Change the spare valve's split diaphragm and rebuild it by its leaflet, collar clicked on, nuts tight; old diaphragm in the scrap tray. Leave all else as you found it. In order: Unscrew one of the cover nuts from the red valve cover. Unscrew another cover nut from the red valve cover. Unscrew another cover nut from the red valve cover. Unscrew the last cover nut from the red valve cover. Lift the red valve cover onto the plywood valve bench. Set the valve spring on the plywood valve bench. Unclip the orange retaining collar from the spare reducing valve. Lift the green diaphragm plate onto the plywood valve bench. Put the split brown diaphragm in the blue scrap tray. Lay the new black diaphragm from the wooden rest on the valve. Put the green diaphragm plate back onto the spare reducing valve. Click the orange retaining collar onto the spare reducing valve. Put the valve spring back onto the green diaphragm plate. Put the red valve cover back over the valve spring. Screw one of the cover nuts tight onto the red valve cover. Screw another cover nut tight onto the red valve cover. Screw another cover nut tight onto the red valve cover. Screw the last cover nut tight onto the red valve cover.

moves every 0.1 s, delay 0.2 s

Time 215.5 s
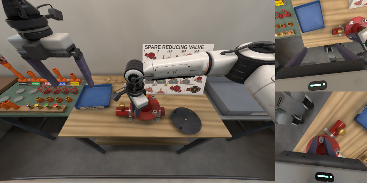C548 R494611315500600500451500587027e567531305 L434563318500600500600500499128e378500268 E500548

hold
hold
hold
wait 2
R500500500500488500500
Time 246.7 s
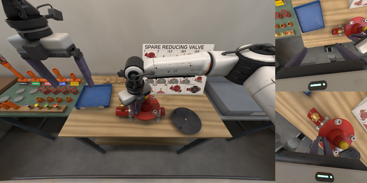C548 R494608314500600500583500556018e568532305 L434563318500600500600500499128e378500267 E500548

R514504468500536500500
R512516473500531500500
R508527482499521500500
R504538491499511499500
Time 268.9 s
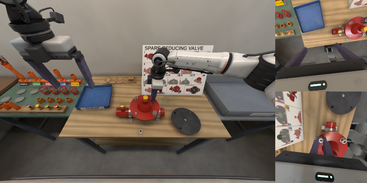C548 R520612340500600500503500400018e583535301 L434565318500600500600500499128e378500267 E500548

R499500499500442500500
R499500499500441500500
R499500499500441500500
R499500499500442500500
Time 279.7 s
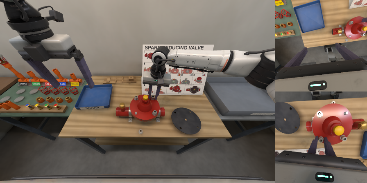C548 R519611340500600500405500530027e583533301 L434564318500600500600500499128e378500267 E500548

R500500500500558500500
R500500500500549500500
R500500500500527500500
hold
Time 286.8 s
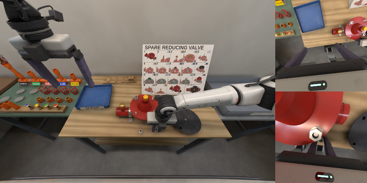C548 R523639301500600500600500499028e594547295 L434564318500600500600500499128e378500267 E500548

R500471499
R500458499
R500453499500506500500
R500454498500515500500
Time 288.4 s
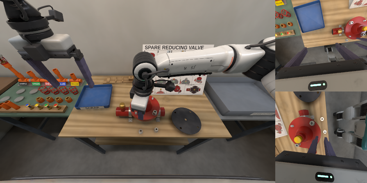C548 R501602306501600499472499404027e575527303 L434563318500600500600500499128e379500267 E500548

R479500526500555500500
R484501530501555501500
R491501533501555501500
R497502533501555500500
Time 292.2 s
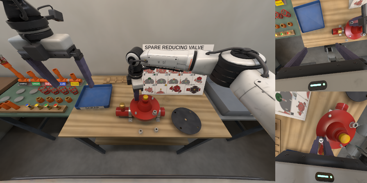C548 R494612340500600500529500404018e560535306 L434563318500600500600500499128e378500267 E500548

R499500499500443500500
R499500499500444500500
R499500499500444500500
R499500499500444500500
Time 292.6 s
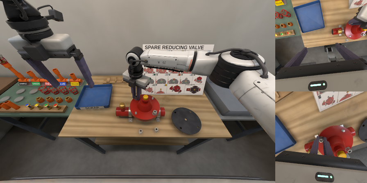C548 R494612340500600500591500458018e560535306 L434563318500600500600500499128e378500267 E500548

R499500499500444500500
R500500499500444500500
R500500499500445500500
R500500499500462500500
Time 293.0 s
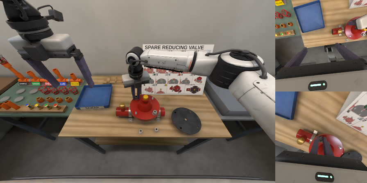C548 R494612340500600500592500539018e560536306 L434563318500600500600500499128e378500267 E500548

R500500499500485500500
R500500499500497500500
hold
R500500499500500500510
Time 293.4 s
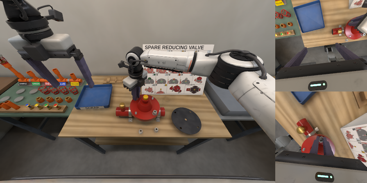C548 R494612340500600500567500575018e560536306 L434563318500600500600500499128e378500267 E500548

R500500499500501500509
hold
hold
R500500500500502500500
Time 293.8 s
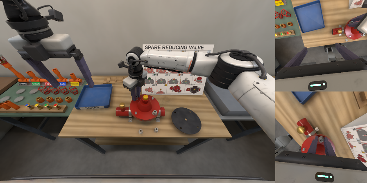C548 R494612340500600500566500575027e560536306 L434563318500600500600500499128e378500267 E500548

R500500500500519500500
R500500500500542500500e500497500
R500500501500555500500
R500499500500558500500
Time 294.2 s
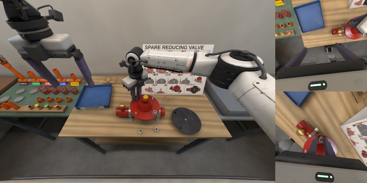C548 R494612340500600500580500560027e560536306 L434563318500600500600500499128e378500267 E500548

R500500500500559500500
R500500500500559500500
R500500500500558500500
R500500500500558500500
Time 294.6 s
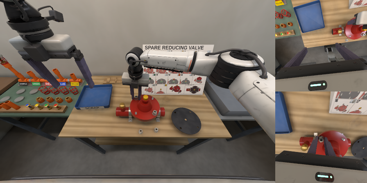C548 R494612340500600500597500477027e560536306 L434564318500600500600500499128e378500267 E500548

R500500500500558500500
R500500500500558500500e501496500
R500500500500558500500
R500500500500558500500
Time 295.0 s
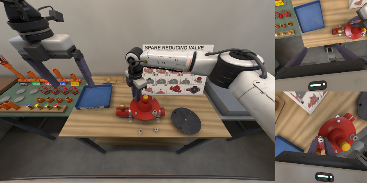C548 R494612340500600500546500411027e560536306 L434564318500600500600500499128e378500267 E500548

R500500500500558500500
R500500500500558500500
R500500500501559500500
R500500500501559500500
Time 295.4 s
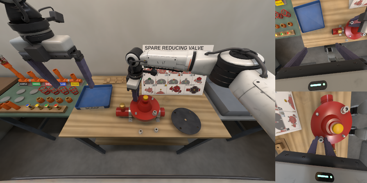C548 R494612340500600500461500408027e560535306 L434564318500600500600500499128e378500267 E500548

R500500500500558500500
R500500500500558500500
R500500500500558500500e499495500 Le501500500
R500500500500558500500
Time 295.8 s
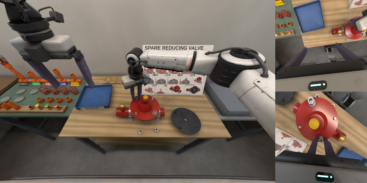C548 R494612340500600500404500471027e560535306 L434564318500600500600500499128e378500267 E500548

R500500500500558500500
R500500500500558500500
R500500500500558500500
R500500500500557500500
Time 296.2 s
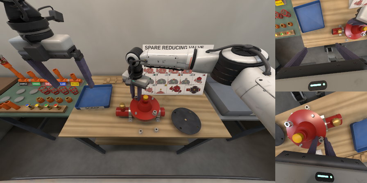C548 R494612340500600500416500554027e559533306 L434564318500600500600500499128e378500267 E500548

R500500500500539500500
R500500500500516500500
hold
hold
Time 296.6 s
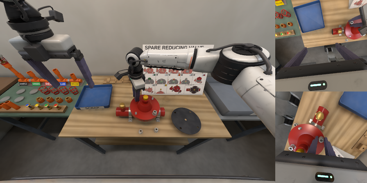C548 R494612340500600500466500594027e560532306 L434564318500600500600500499128e378500267 E500548

R500500500500499500473
hold
R500500500500500500500
hold
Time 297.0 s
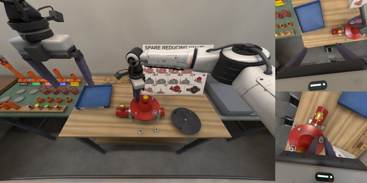C548 R494612340500600500468500595027e559532306 L434564318500600500600500499128e378500267 E500548

R500500499500499500500
R500500500500480500500
R500500500500457500500
R500499500500445500500
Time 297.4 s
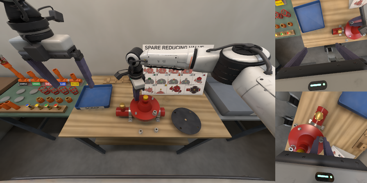C548 R494612340500600500465500594018e560532306 L434564318500600500600500499128e378500267 E500548

R500499500500442500500
R500499500500442500500
R500499500500442500500
R500499500500442500500
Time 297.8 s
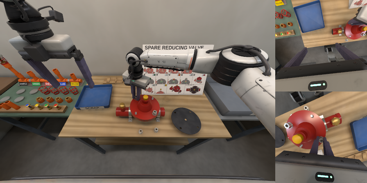C548 R494612340500600500408500539018e560533306 L434564318500600500600500499128e378500267 E500548

R500499500500442500500
R500499500500442500500
R499499500500441500500
R499499500500441500500
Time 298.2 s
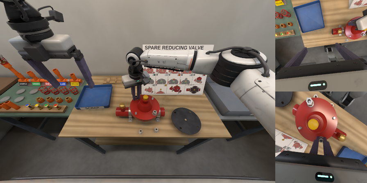C548 R494612340500600500411500455018e560534306 L434564318500600500600500499128e378500267 E500548

R499499500500442500500
R499499500500442500500
R499499500500441500500
R499499499500441500500
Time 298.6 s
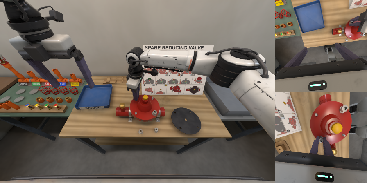C548 R494612340500600500477500403018e560535306 L434564318500600500600500499128e378500267 E500548

R499499499500442500500
R499499499500442500500
R499500499500442500500
R499500499500441500500
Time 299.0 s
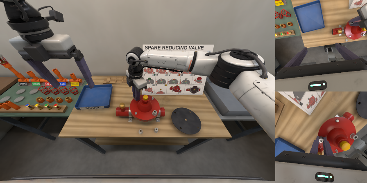C548 R494612340500600500551500414018e560536306 L434564318500600500600500499128e378500267 E500548

R499500499500441500500
R499500498500442500500
R499500498500442500500
R500500498500441500500
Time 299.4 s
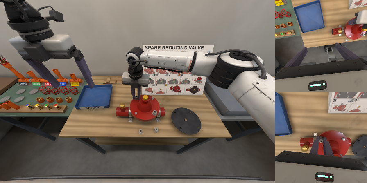C548 R494612340500600500600500495018e560536306 L434564318500600500600500499128e378500267 E500548

R500500498500443500500
R500500499500461500500
R500500499500484500500
hold
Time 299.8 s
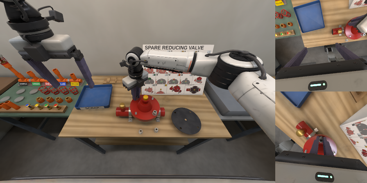C548 R494612340500600500571500570018e560537306 L434564318500600500600500499128e378500267 E500548

hold
R500500499500500500510
R500500499500500500509
hold
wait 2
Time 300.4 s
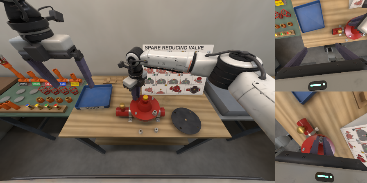C548 R494612340500600500566500575018e560537306 L434564318500600500600500499128e378500267 E500548

R501500500500501500500
R501500500500510500500
R500500500500532500500
R500500500500550500500e498495501
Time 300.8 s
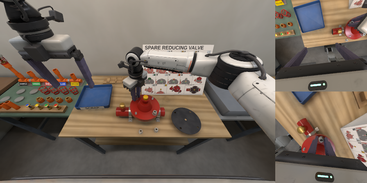C548 R494612340500600500567500574027e560537306 L434564318500600500600500499128e378500267 E500548

R500500500500557500500
R500499500500558500500
R500500500500558500500
R500500500500558500500
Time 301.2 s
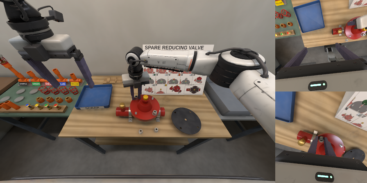C548 R494612340500600500599500510027e560535306 L434564318500600500600500499128e378500267 E500548

R500500500500559500500
R500500500500559500500
R500500500500558500500
R500500500500558501500
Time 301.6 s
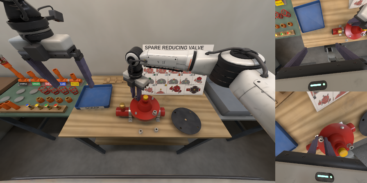C548 R494612340501600500571500430027e560535306 L434564318500600500600500499128e378500267 E500548

R500500500500558501500
R500500500500558500500
R500500500500558500500
R500500500500558500500
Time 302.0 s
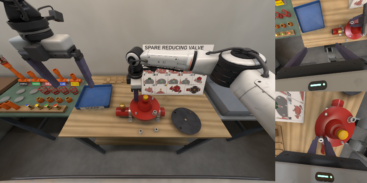C548 R494612340500600500493500400027e560535306 L434564318500600500600500499128e378500267 E500548

R501500500500558500500
R500500500500559500500
R500500500500559500500e499495500
R500500500500558500500
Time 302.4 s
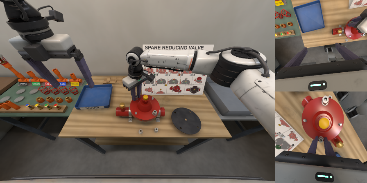C548 R494612340500600500419500441027e560534306 L434564318500600500600500499128e378500267 E500548

R500500500500558500500
R500500500500558500500
R500500500500558500500
R500500500500558500500
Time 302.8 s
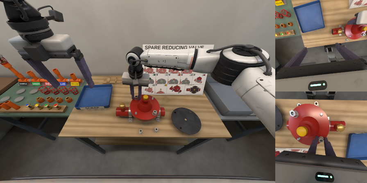C548 R494612340500600500401500514027e560533306 L434564318500600500600500499128e378500267 E500548

R500500500500558500500
R500500500500549500500
R500500500500527500500
hold
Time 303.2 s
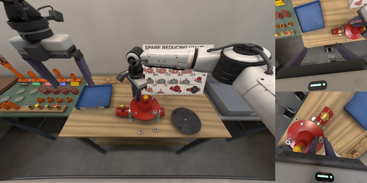C548 R494612340500600500455500589027e560532306 L434564318500600500600500499128e378500267 E500548

R500500500500501500500
hold
hold
R500500500500500500473
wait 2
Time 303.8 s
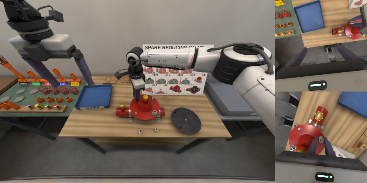C548 R494612340500600500469500595027e560532306 L434564318500600500600500499128e378500267 E500548

hold
R500500499499490500500
R500500499499468499500
R500500499500450500500
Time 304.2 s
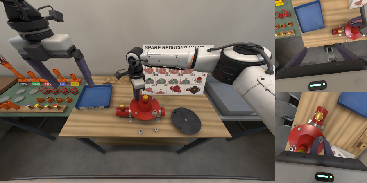C548 R494612340500600500469499595018e560532306 L434564318500600500600500499128e378500267 E500548

R500500499500443500500
R500500500500442500500
R500500500500442500500
R500500500500442500500
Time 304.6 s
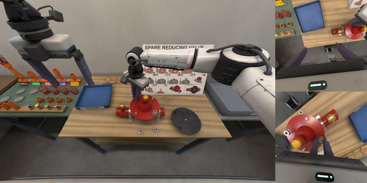C548 R494612340500600500425500566018e560533306 L434564318500600500600500499128e378500267 E500548

R500500500500441500500
R500500500500441500500
R500500500500442500500
R499500500500442500500
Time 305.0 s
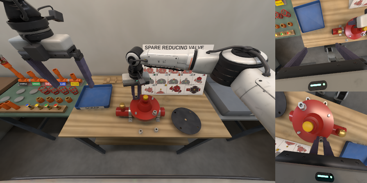C548 R494612340500600500403500474018e560534306 L434564318500600500600500499128e378500267 E500548

R499500500500442500500
R499500499500442500500
R499500499500441500500
R499500499500441500500
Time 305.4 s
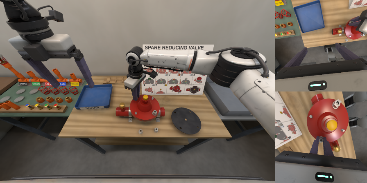C548 R494611340500600500457500410018e560535306 L434564318500600500600500499128e378500267 E500548

R499500499500442500500
R499500499500442500500
R499500499500441500500
R499500499500441500500
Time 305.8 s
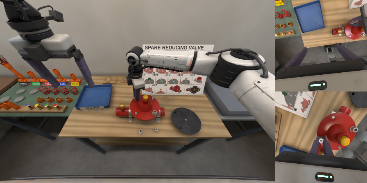C548 R494611340500600500542500409018e560535306 L434564318500600500600500499128e378500267 E500548

R499500499500442500500
R499500499500442500500
R499500499500441500500
R500500499500441500500
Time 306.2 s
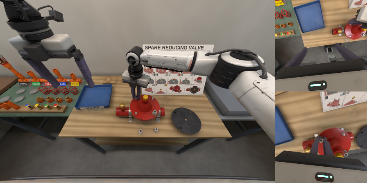C548 R494611340500600500596500474018e560536306 L434564318500600500600500499128e378500267 E500548

R500500499500442500500
R500500499500451500500
R500500499500473500500
hold
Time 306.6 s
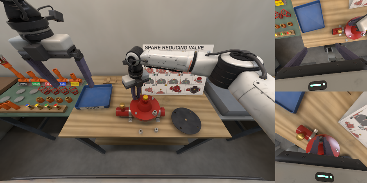C548 R494611340500600500582500557018e560536306 L434564318500600500600500499128e378500267 E500548

R500500499500499500500
hold
hold
R500500499500500500510
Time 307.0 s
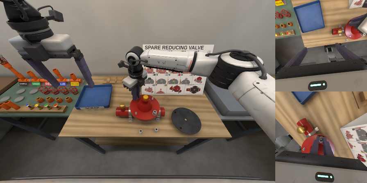C548 R494611340500600500566500575018e560536306 L434564318500600500600500499128e378500267 E500548

R500500499500500500509
hold
hold
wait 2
R500500501500510500500
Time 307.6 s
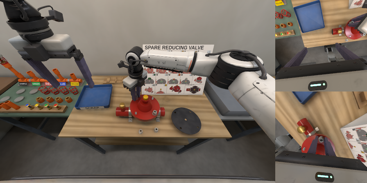C548 R494611340500600500566500575027e560536306 L434564318500600500600500499128e378500267 E500548

R500500501500532500500e498495501
R500500500500550500500
R500499500500557500500
R500500500500558500500
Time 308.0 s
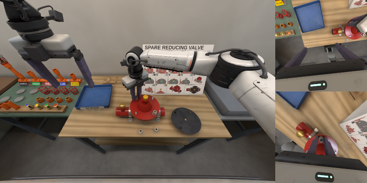C548 R494611340500600500586500551027e560536306 L434564318500600500600500499128e378500267 E500548

R500500500500558500500
R500500500500558500500
R500500500500559500500
R500500500500559500500
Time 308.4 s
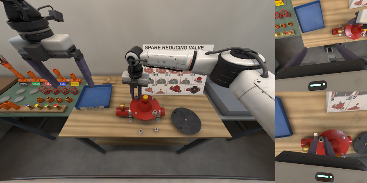C548 R494611340500600500595500468027e560535306 L434564318500600500600500499128e378500267 E500548

R500500500500558500500
R500500500500558500500
R500500500501558500500
R500500500501558500500
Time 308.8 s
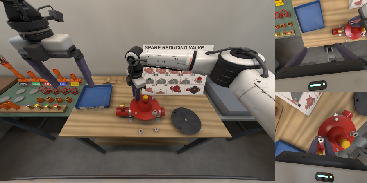C548 R494611340501600500536499407027e560535306 L434564318500600500600500499128e378500267 E500548

R500500500500558500500
R500500500500558501500
R500500500500558500500
R500500500500558500500
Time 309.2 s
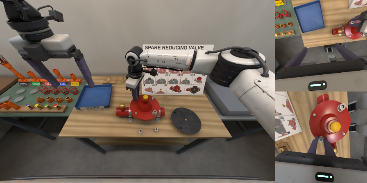C548 R494611340500600500452500412027e560534306 L434564318500600500600500499128e378500267 E500548

R500500500500559500500e499494500
R500500500500559500500
R500500500500558500500
R500500499500558500500
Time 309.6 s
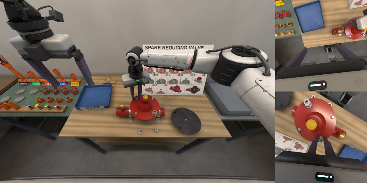C548 R494611340500600500402500481027e560534306 L434564318500600500600500499128e378500267 E500548

R500500500500558500500
R500500500500558500500
R500500500500558499500
R500500500500549499500
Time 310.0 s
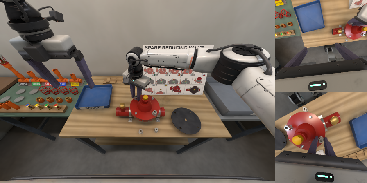C548 R494612340500600500422500563027e560532306 L434564318500600500600500499128e378500267 E500548

R500500500500527500500
hold
R500500500500501500500
hold
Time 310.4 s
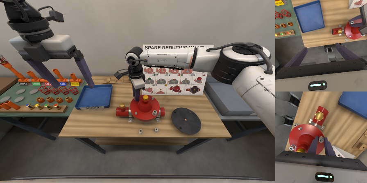C548 R494612340500600500468500595027e559532306 L434564318500600500600500499128e378500267 E500548

hold
R500500500500500500473
hold
hold
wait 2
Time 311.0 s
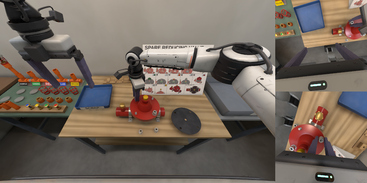C548 R494612340500600500468500595027e559532306 L434564318500600500600500499128e378500267 E500548

hold
R500500500500491500500
R500500500500468500500
R500500500500450500500
